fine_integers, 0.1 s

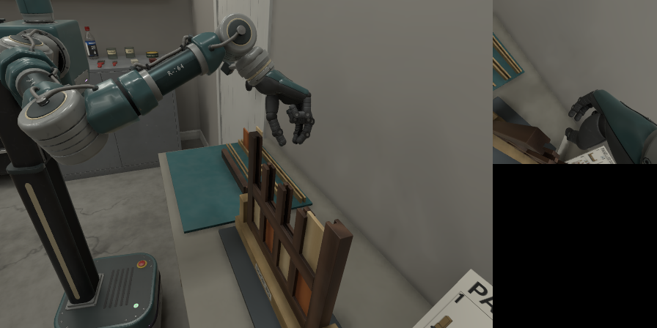R 622 -424 313, 5 -43 -90, 98 19 -3, 20, tips 15 29 124, 24 64 125, 6 64 126, -10 40 66, -21 40 59. Base. Camera 425 -944 571, 17 85 -51, 98 -19 1
62170,-42407,31312,17643,21600,-4340,2030,1529,2891,12410,2378,6402,12545,596,6439,12558,-1007,3984,6637,-2131,3954,5915,0,0,0

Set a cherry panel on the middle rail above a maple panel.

62704,-36456,30098,17945,21755,-3983,2089,1530,2829,12431,2380,6450,12548,593,6429,12554,-1013,3976,6638,-2099,3958,5919,-5,4,3
